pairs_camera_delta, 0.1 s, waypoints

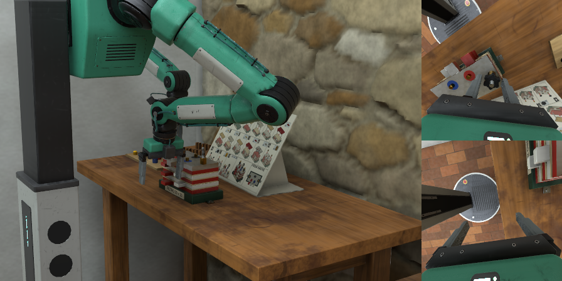R -149 108 1897, -11 93 36, 85 -10 52, 110. L -114 3 2206, -1 98 21, 15 -21 97, 46. Base. Camera 1457, 0 -98 -21

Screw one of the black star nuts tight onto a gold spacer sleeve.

R: position x=+0 y=+0 z=+0 rotation rx=+0.1 ry=+0.0 rz=-0.4 grip=+1 | L: position x=+1 y=+0 z=+0 rotation rx=+0.0 ry=+0.0 rz=+0.1 grip=+2 | base forward=+0 left=+0 turn_left=+0.0
